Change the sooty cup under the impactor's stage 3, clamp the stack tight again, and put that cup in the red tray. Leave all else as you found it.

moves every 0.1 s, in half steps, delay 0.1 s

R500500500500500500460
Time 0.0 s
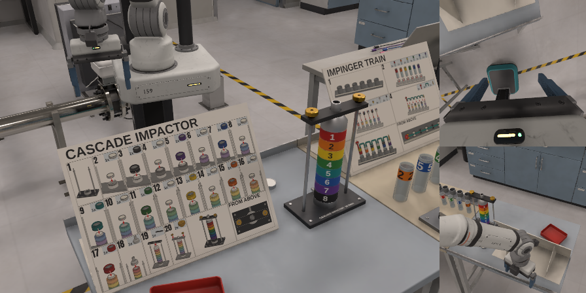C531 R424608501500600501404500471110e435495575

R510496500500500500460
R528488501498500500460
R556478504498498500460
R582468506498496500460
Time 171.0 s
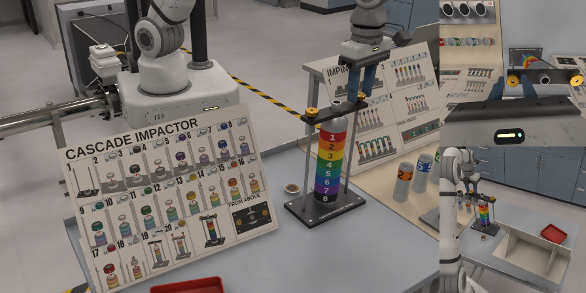C531 R574605473500600500425500434037e504511525

R500500500500376500500
R500500500498376500500
R500500500498376500500
R500498500498376500500
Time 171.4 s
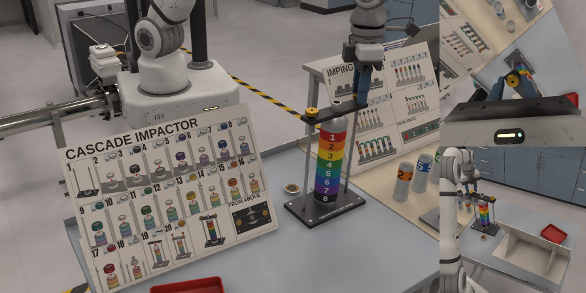C531 R574605473500600500493500400037e504511524

R498500500498376502500
R498500500498374502500
R500500500500374502500
R500498500500376500500
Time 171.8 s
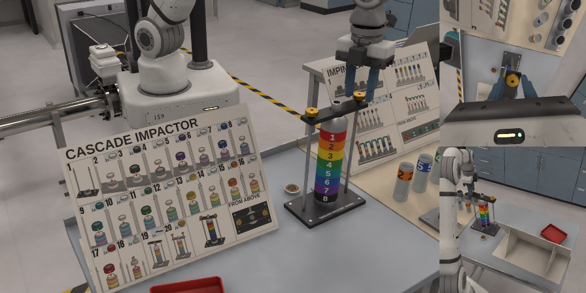C531 R574605473500600500574500433037e504511525

R500500500500376500500
R500500500498376500500
R500500500498376500500
R500498500498384500500
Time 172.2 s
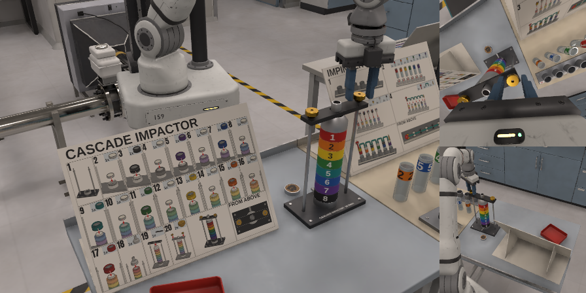C531 R574605473500600500596500527037e505511524

R500498500500426500500
R500500502500472500500
hold
R500500500500500500500
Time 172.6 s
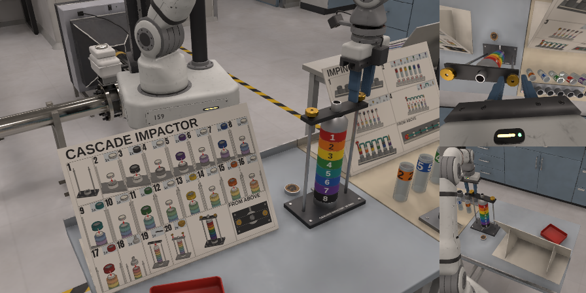C531 R574605473500600500576500565037e504511524

hold
R500500500500500500463
hold
hold
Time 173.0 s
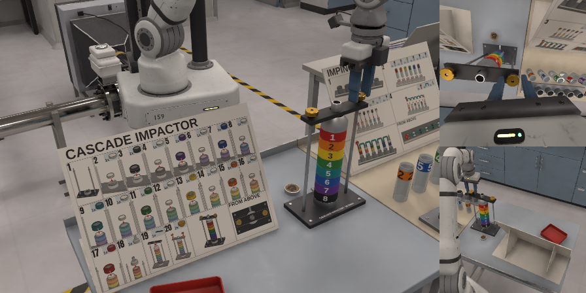C531 R574605473500600500576500565036e504511524

hold
hold
hold
R500500500500508500500
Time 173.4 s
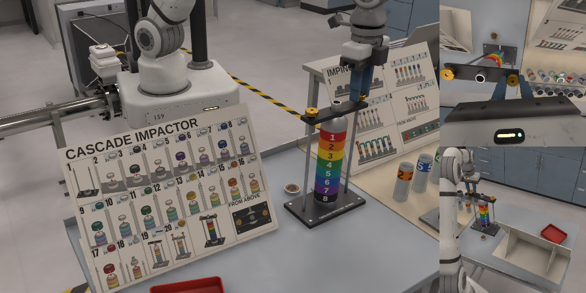C531 R574605473500600500576500565027e504511524

R500500500500550500500
R500500500500596500500
R500500500502620500500
R500500500502624498500
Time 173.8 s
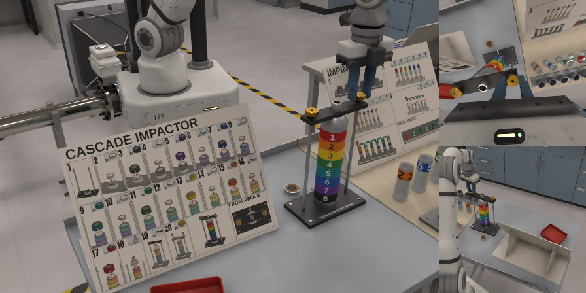C531 R574605473500600500597500526027e504511525

R500500500502624498500
R500502500500624500500
R500502500500624500500
R502502500500624498500
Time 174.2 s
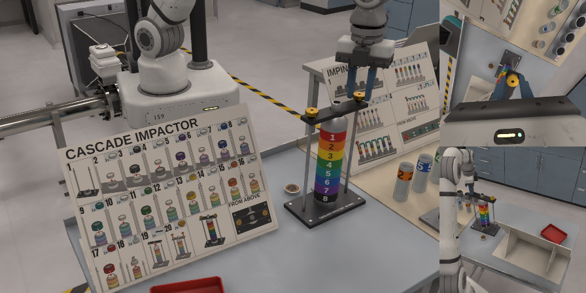C531 R574605473500600500587500450027e505511524

R502502500500624498500
R502502500502624498500
R502502500502624498500
R502502500500626498500
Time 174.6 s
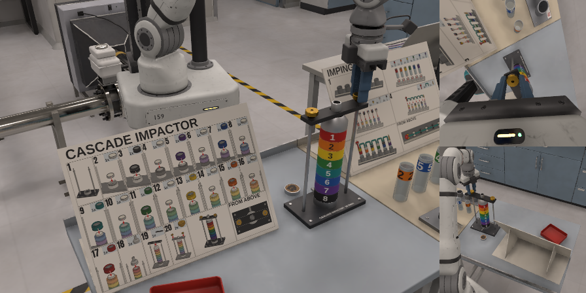C531 R574605473500600500504500400027e505511524

R502502500500626498500
R502502498502624498500
R502502498502624498500
R502502498502624498500
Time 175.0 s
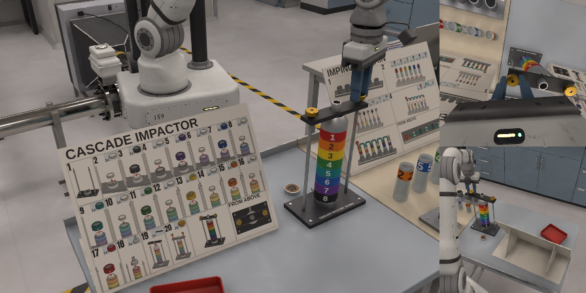C531 R574605473499600500424499435027e505511525

R500502498500624498500
R500502498500624498500
R500502498500626498500
R500502498500626498500
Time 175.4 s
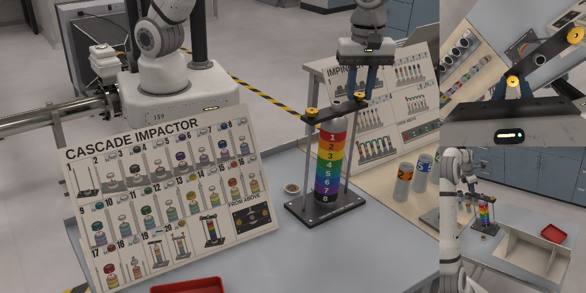C531 R574605473499600500402499519027e505511524

R500502498500624498500
R500502498500624498500
R500502498500624498500
R500502498500624498500
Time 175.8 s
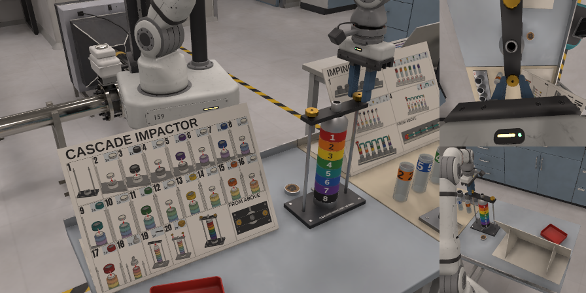C531 R574605473499600500453499589027e505511524

R500502500500624498500
R500502500500618498500
R500502500500576500500
hold
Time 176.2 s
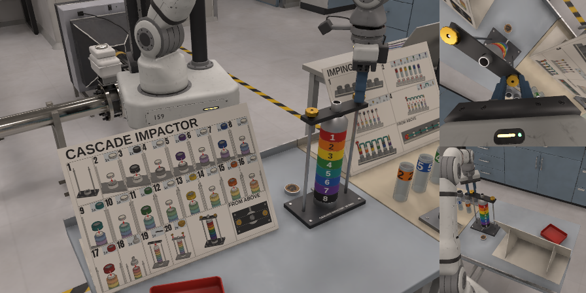C531 R574606473500600500528500596027e505511524

R500500500500504500500
hold
R500500500500500500510
hold
R500500500500490500500
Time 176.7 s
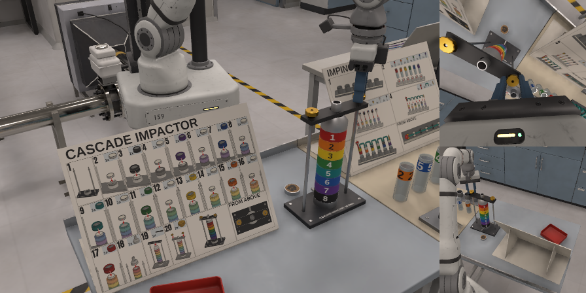C531 R574606473500600500540500592027e505511524

R500500500500450500500
R500500500500404500500
R500500500498380500500
R500498500498376500500
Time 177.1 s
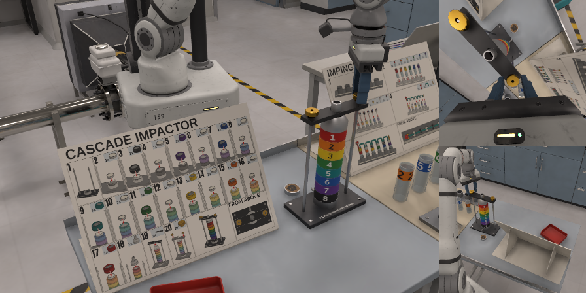C531 R574606473500600500506500600037e505511524

R500498500500376502500
R500498500500376502500
R500500500500376500500
R500500500498376500500
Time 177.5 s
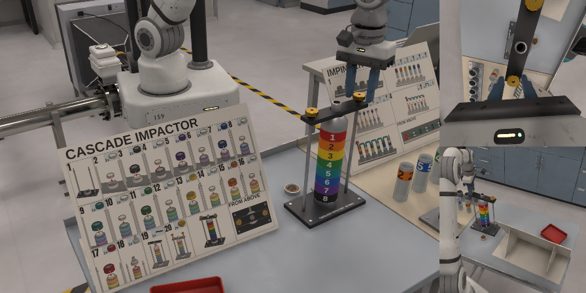C531 R574606473500600500419500559037e505511524

R498500500498376500500
R500500500500376500500
R500498500500376502500
R500500500498376502500
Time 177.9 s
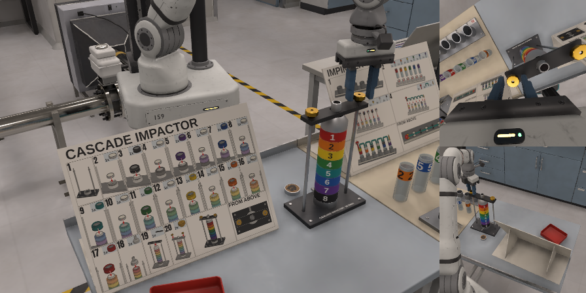C531 R574605473500600500404500473037e504511524

R500500502498376500500
R500500502500376500500
R498498500500376500500
R500500500498376502500
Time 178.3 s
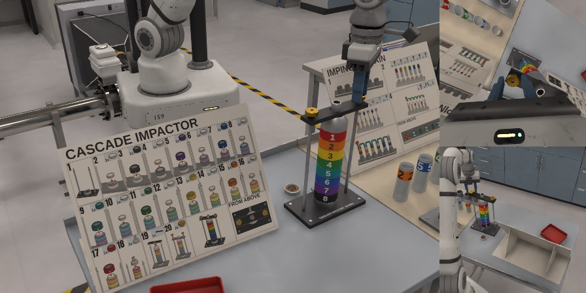C531 R574605473500600500450500413037e504511524

R500500500498376502500
R500500500498376500500
R500500500500376500500
R500498500500376500500
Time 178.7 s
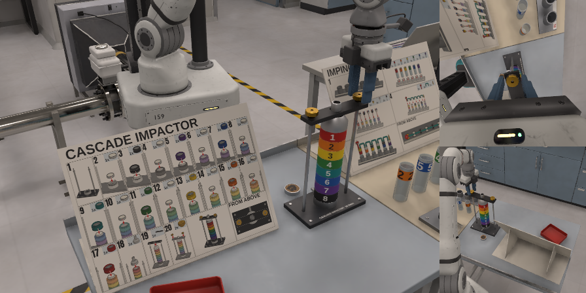C531 R574606473500600500537500407037e504511524

R500500500498374502500
R500500500498374500500
R500500502498376500500
R500498500500376500500
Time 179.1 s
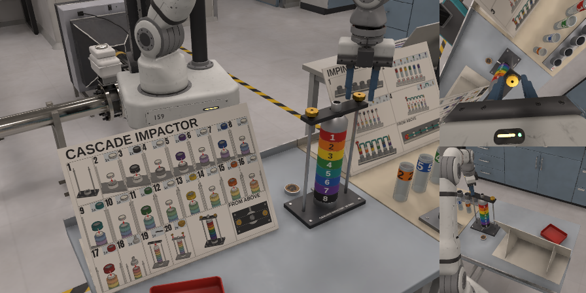C531 R574605473500600500598500482037e505511524

R500500500500376502500
R500500500498384500500
R500500500498426500500
R498498500500472500500
